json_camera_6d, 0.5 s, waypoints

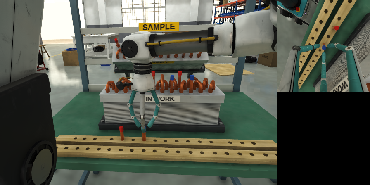R 19 123 650, 3 93 36, 9 -36 93, 30, tips 0 -22 199, 19 11 199, -19 11 200. Base. Camera 405, -3 -93 -36
{"arm": {"position": [0.019, 0.123, 0.650], "rotation": [-0.996, -0.004, 0.093, 0.089, -0.360, 0.929], "gripper": 0.030, "thumb": [0.000, -0.022, 0.199], "index": [0.019, 0.011, 0.199], "middle": [-0.019, 0.011, 0.200]}, "base": [0.000, 0.000, 0.000]}

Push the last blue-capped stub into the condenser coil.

{"arm": {"position": [0.018, 0.133, 0.654], "rotation": [-0.996, -0.005, 0.092, 0.088, -0.361, 0.928], "gripper": 0.029, "thumb": [0.000, -0.020, 0.199], "index": [0.018, 0.010, 0.199], "middle": [-0.017, 0.010, 0.200]}, "base": [0.000, 0.000, 0.000]}
